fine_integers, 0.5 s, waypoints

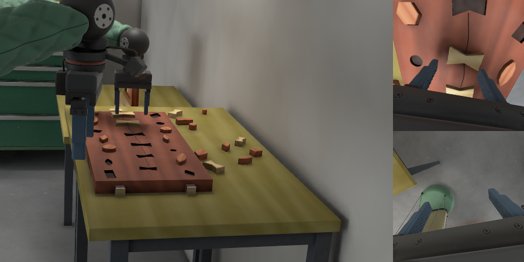R 493 -465 234, 0 0 -100, 0 -100 0, 110. L 537 450 44, 0 0 -100, -100 -9 0, 76. Base. Camera 605 -1499 568, 7 96 -28, 100 -5 8
49275,-46453,23408,31414,-3,28,11000,53740,44981,4444,-23170,21161,-42,7645,0,0,0

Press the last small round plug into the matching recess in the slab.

49344,-46391,23382,31423,-3,35,11000,61292,53857,4828,-23680,20630,-25,4016,-8,1,-1
